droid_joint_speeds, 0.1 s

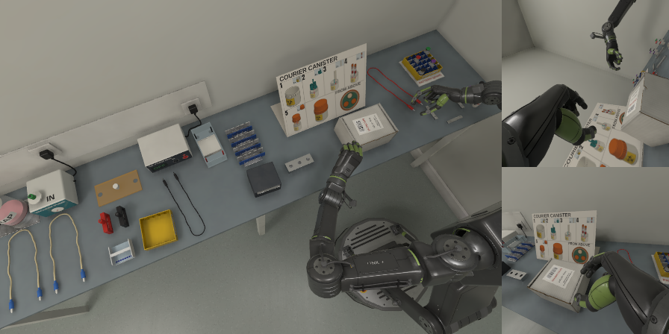R joints 50 55 -49 109 72 -48 58, 520 -137 223, -2 70 -72, 100 2 -1, 40, tips 15 19 124, 24 74 125, 7 75 126, -10 40 66, -21 39 59. L joints 70 77 -103 115 -120 -33 158, 476 202 221, 79 -42 -44, -4 68 -73, 24, tips 15 -20 124, 15 -74 125, 6 -43 74, -10 -40 66, -21 -39 59. Torso joints 452. Base. Camera 174 678 1183, 36 -11 -93, -38 -92 -4

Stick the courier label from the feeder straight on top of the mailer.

[0.00, 0.00, 0.00, 0.01, 0.00, 0.00, 0.00, 0.58, 0.000, 0.000, 0.000, 0.000, 0.000, 0.000, 0.000, 0.000, 0.000, 0.000, 0.000, 0.000, 0.000, 0.000, 0.000, 0.00, 0.02, 0.00, 0.02, -0.01, 0.00, 0.01, 0.75, 0.000, 0.000, 0.000, 0.000, 0.000, 0.000, 0.000, 0.000, 0.000, 0.000, 0.000, 0.000, 0.000, 0.000, 0.000, 0.000, 0.000, 0.000, 0.00]
